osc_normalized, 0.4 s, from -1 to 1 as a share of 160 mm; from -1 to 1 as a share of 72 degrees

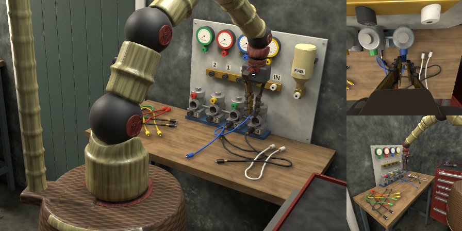R 623 -331 128, 5 -2 -100, -36 -93 0, 13. Base. Camera -915 -297 746, 91 15 -39, 18 -98 3

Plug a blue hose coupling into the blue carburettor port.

[-0.040, 0.013, -0.016, 0.008, 0.012, -0.006, 0.99, 0.003, -0.002, 0.000]
